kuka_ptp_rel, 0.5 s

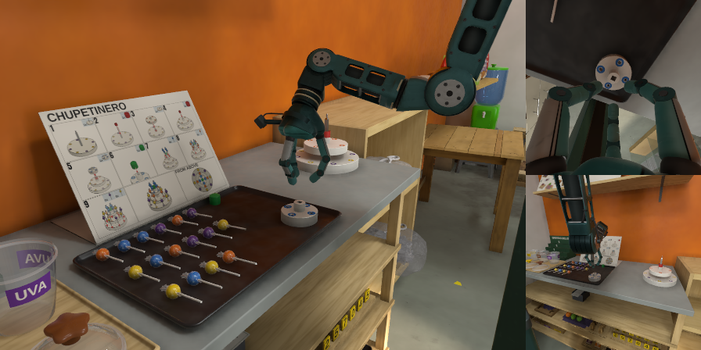R joints -35 6 100 37 -91 114, 333 261 934, 0 0 -100, 29 -96 0, 39, tips 0 -28 152, 24 14 152, -24 14 153. Torso joints 828. Base. Camera -361 793 1237, 80 -50 -33, -53 -85 -1

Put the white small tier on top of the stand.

PTP_REL {A1 0.02, A2 -0.22, A3 -2.86, A4 0.02, A5 2.42, A6 -1.89}
GRIP(39.1)
